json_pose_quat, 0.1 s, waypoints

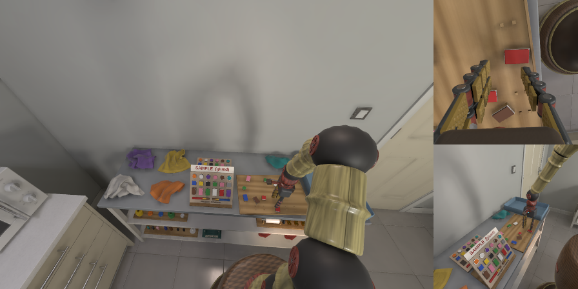R 419 -260 872, 1 0 -100, -92 39 -1, 45. Base. Camera 56 170 1743, 70 -16 -69, -22 -98 0
{"arm": {"position": [0.419, -0.260, 0.872], "rotation": [0.006, -0.552, 0.834, -0.002], "gripper": 0.045}, "base": [0.000, 0.000, 0.000]}

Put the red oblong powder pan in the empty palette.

{"arm": {"position": [0.395, -0.269, 0.865], "rotation": [-0.001, -0.550, 0.835, 0.001]}}
